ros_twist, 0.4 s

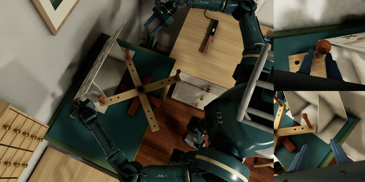R 569 -279 217, 43 61 -67, 82 -58 0, 51. L 722 215 59, 66 -21 -72, -31 -95 -2, 28. Base. Camera 272 360 1117, 19 -32 -93, -87 -48 -2

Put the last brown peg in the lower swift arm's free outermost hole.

right_twist: {linear: {x: 0.000, y: 0.000, z: 0.000}, angular: {x: 0.00, y: 0.00, z: 0.00}}
right_gripper: {position: 0.051}
left_twist: {linear: {x: 0.001, y: -0.001, z: 0.000}, angular: {x: 0.00, y: 0.00, z: 0.00}}
left_gripper: {position: 0.000}
cmd_vel: {linear: {x: 0.000, y: 0.000}, angular: {z: 0.000}}
